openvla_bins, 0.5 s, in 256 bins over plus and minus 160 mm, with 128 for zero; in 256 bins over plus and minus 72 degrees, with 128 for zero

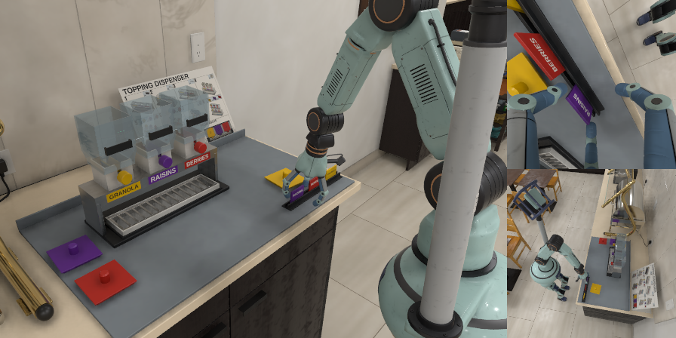R 148 71 1208, -15 79 59, -24 55 -80, 80, tips 0 -48 147, 41 24 147, -42 24 146. Base. Camera 698, 1 -87 -49

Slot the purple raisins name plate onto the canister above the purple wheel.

128 128 128 128 128 128 119 128 130 127 125 127 128 131 127 128 128 128 128
